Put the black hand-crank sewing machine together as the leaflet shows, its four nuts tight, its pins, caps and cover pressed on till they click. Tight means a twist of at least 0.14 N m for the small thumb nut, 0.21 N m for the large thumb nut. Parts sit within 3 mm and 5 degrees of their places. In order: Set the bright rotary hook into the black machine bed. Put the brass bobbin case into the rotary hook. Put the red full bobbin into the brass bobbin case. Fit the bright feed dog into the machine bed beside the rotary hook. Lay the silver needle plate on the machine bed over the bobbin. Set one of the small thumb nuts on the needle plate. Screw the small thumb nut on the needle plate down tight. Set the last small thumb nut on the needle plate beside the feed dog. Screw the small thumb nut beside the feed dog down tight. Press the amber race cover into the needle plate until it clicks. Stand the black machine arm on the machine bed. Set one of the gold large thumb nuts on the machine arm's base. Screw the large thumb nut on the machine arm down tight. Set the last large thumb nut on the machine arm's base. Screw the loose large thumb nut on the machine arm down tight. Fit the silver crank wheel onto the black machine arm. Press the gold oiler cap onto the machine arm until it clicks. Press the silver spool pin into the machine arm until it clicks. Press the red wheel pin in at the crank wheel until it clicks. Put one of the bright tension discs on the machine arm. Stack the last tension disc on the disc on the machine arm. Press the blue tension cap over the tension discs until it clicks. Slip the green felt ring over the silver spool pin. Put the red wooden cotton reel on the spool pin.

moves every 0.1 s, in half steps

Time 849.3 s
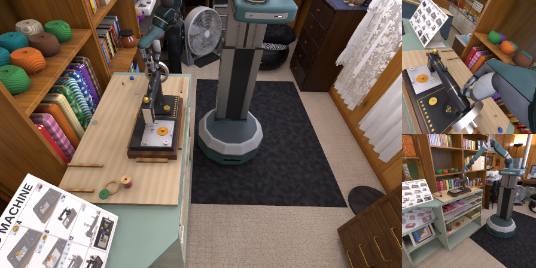C549 R457618443509597478410498456000t516539624i516555625m507545562e527515518

hold
R503502499
R501504498
hold
R502506501
R502508501
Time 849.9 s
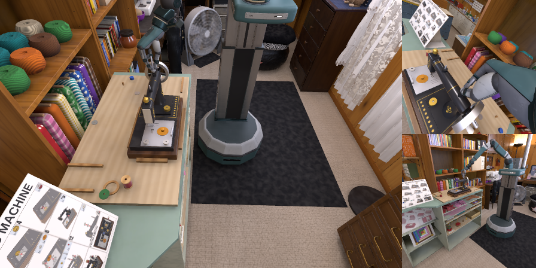C549 R457619443509597478410498456000t516539624i516555625m507545562e527515518

R502510501
R502508501
R502510501
R502514501
R502516501
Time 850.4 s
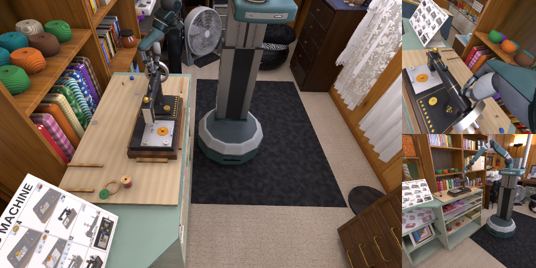C549 R456620443508597478410498456000t516539624i516555625m507545562e526516517

R502498501
hold
hold
R502500501
hold
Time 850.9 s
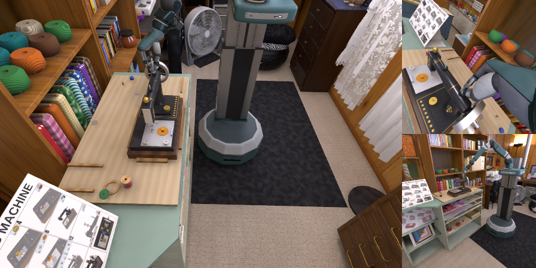C549 R456620443509597478410498456000t516539624i516555625m507545562e527516517

hold
R502502501t503511496i502489496
R502506501
R504510502
R504512502t502511496
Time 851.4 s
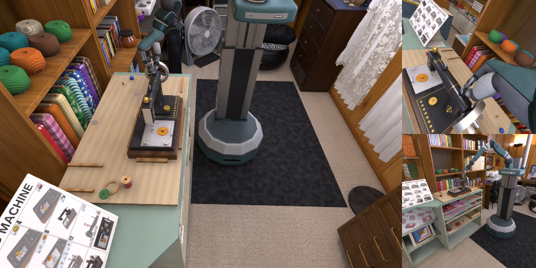C549 R456621443508597477410498456000t517539624i517555625m507545562e526516517

R504514502
R500502500500500500500
R503500499
hold
hold
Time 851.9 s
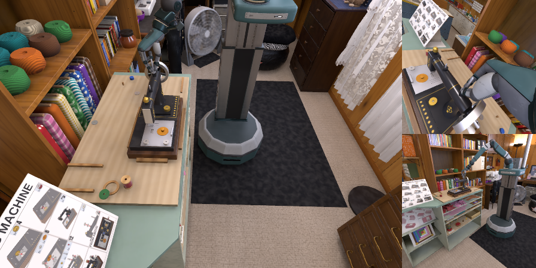C549 R456621443508597477410497456000t517539623i517555625m507545562e526516517

hold
Rt501510496
hold
R504504502501500498500
R504508502
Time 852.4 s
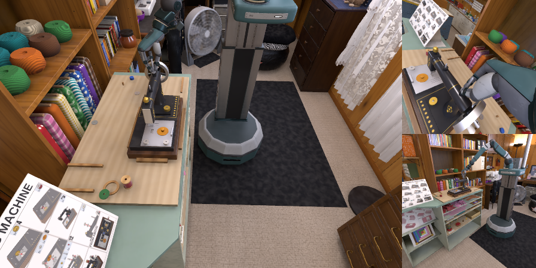C549 R457621443509597478410498457000t517539623i517555625m507545562e526516517

R503512504t501511496i502487494
R503514504t501512496
hold
R502502501500500500500t500511496
hold
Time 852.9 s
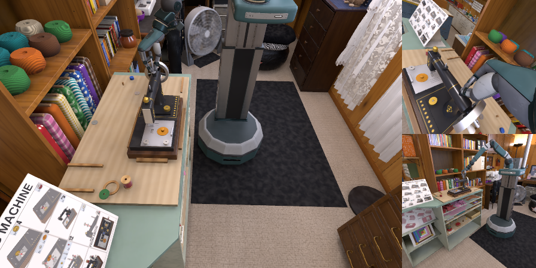C549 R456621443508597477410497457000t517540623i516555624m507545562e526516517

hold
hold
hold
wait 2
R504506500
R504510500
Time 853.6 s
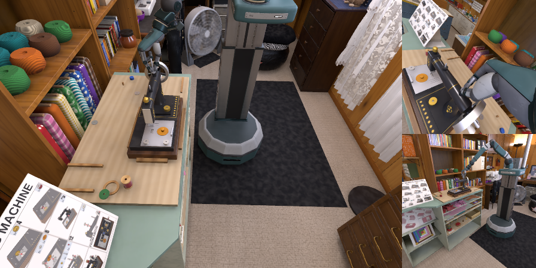C549 R456621443508597477410497457000t516540623i516555624m507545562e526516517

R504512500
R504516500
R504520500
R504522502
R504524502
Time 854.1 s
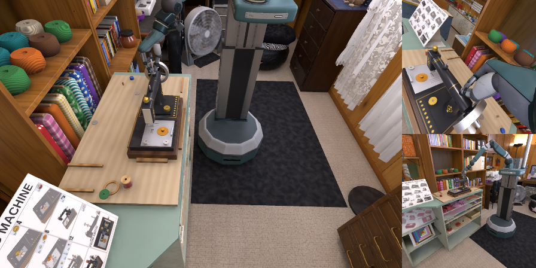C549 R456622443508597477410497457000t516540623i516555624m507545562e526517517

R503524499
hold
hold
R503518499t500506498i501492498
R504514500t500501500i500499500
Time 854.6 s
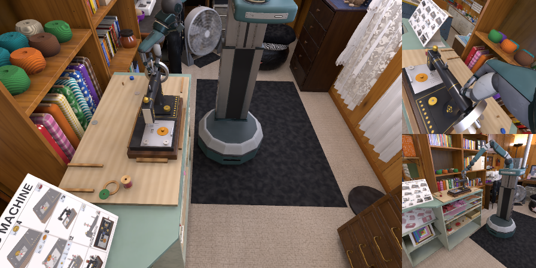C549 R456623443508597477410497457000t517540623i516555625m507545562e526517516

R504510500t500498500i500502500
R503506499500500500500t500496500i500504499
R503504499t500496500
hold
hold
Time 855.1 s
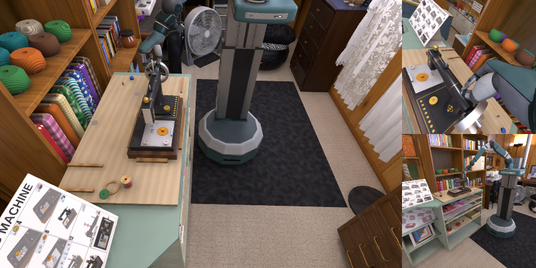C549 R457623443508597477410497457002t516536623i516559624m507545562e526517517

Rt500498500
Rt500499500
hold
R500500500
R502486501
R500470504t499496501i499503502m500498512
R501456516t499500500i499502501m500498511
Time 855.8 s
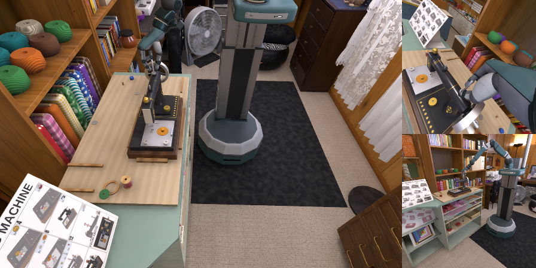C549 R457620443508597477410497457003t516534623i516560624m507544564e527515518

R499454535502502501500t499497501i499504501m500499510
R496470565504504502500i500501500m500500502
R493496590505506503500m499501501
R493520603505508503500
R493532605505508503500
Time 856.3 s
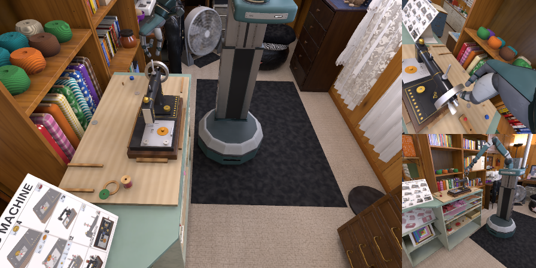C549 R455615461505598479408496461007t515531624i516563625m506544574e530508527

R492538607505510503500m500500501
R492538607507510503500
R492538607508510502500
R491538608508512502500
R491538608506512501500
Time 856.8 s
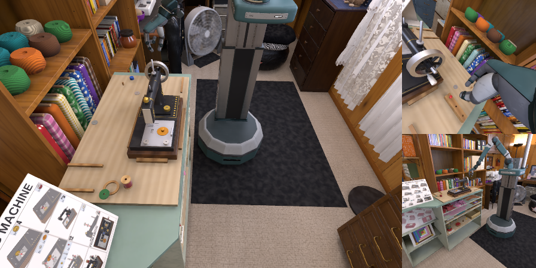C549 R453625490501599485405496470007t515531624i516563625m506543574e526506535

R492538607505512503500
R491538608508512502500
R491538608508514502500
R491538608506514501500
R491538608506514501500
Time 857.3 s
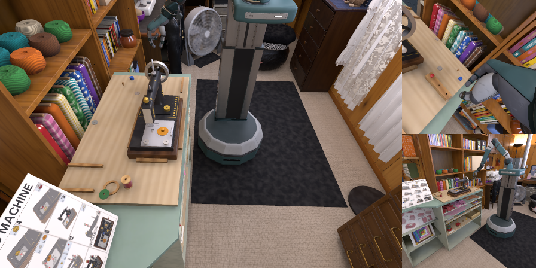C549 R450635518498600490402496481007t515531624i516563625m506543574e521507543

R491538608506514501500
R493538609506516501500
R493536609506516501500
R493536609508514502500
R493536609509514500500
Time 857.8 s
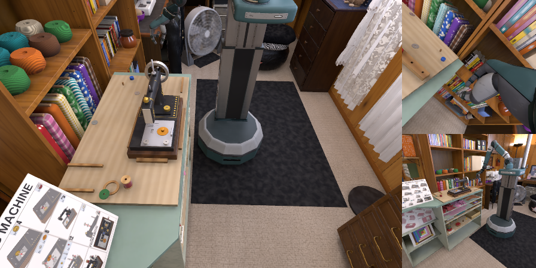C549 R448643542497600496400496493007t515531624i516563625m506543574e513512554

R492538607507516499500
R492534600505516498500
R495530590506512501500
R496524573504510500500
R499518555504508500500
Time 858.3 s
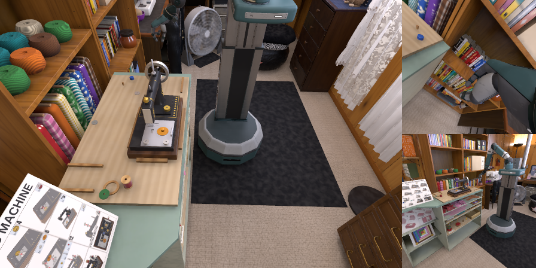C549 R446651566498600501400498505007t515531624i516563625m506543574e508518565

R501512531
R500504513
hold
hold
hold
B506500500
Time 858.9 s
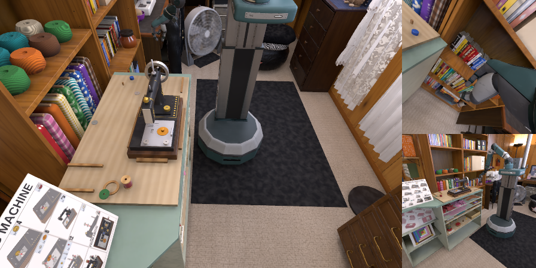C549 R446653570498600502400498507007t515531624i516563625m506543574e507519568

B516500500
B527500500
B538500499
B548500499
B556500499
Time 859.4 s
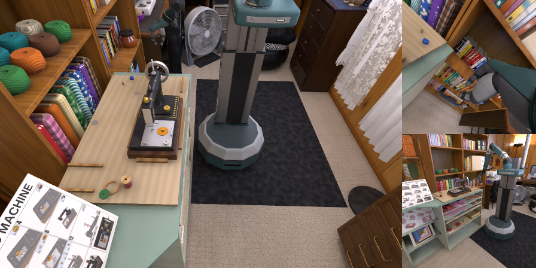C549 R445653555498600502400498507007t515531624i516563625m506543574e507519552

B562500499
B566500499
B569500499
R503502499 B569500499
B567500498
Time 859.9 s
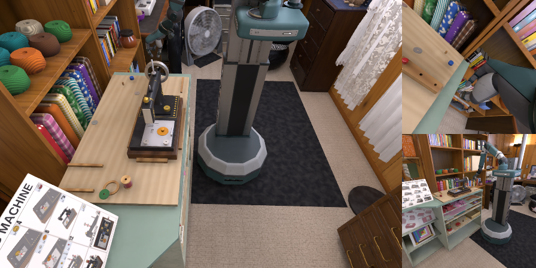C549 R444653521498600502400498508007t515531624i516563625m506543574e505519518

B564500498
B559500499
B551500499
B542500499
B532500499
